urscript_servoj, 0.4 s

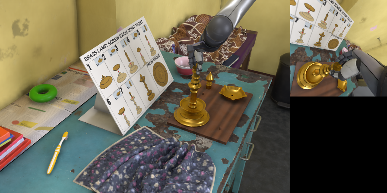R joints 127 48 34 105 77 82 -50, 490 -307 210, 0 0 -100, 19 -98 0, 29, tips 13 19 104, 17 60 105, 3 60 105, -11 61 102. Torso joints 812. Base. Camera 750 629 734, -8 -83 -55, -100 9 1
servoj([2.2131, 0.8448, 0.5981, 1.8304, 1.3361, 1.4241, -0.8739])
rq_move(164)
set_thumb([0.013, 0.019, 0.104])
set_index([0.017, 0.060, 0.105])
set_middle([0.003, 0.060, 0.105])
set_ring([-0.011, 0.061, 0.102])
set_torso([0.812])
set_base([0.000, 0.000, 0.0000])

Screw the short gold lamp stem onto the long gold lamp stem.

servoj([2.4721, 1.1780, 0.3930, 2.0504, 0.9971, 0.9623, -1.6837])
rq_move(165)
set_thumb([0.013, 0.019, 0.105])
set_base([0.000, 0.000, 0.0004])
